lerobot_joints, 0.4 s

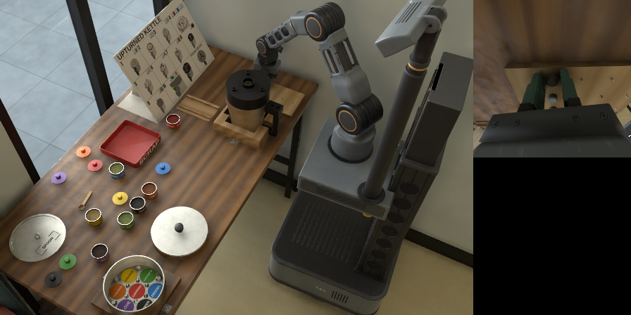R joints 26 34 106 0 40 58, 462 -199 31, 0 0 -100, -100 -9 0, 28. Torso joints 432. Base. Camera -59 1211 1420, 26 -57 -78, -91 -42 0
{"j1.pos": 26.4, "j2.pos": 34.2, "j3.pos": 106.1, "j4.pos": 0.3, "j5.pos": 39.7, "j6.pos": 58.0, "grip.pos": 30, "t1.pos": 431.9, "forward.pos": 0.0, "left.pos": 0.0, "turn_left.pos": 0.0}

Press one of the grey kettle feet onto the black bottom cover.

{"j1.pos": 26.4, "j2.pos": 34.2, "j3.pos": 106.0, "j4.pos": 0.3, "j5.pos": 39.7, "j6.pos": 58.0, "grip.pos": 0, "t1.pos": 432.0, "forward.pos": 0.2, "left.pos": 0.0, "turn_left.pos": 0.0}
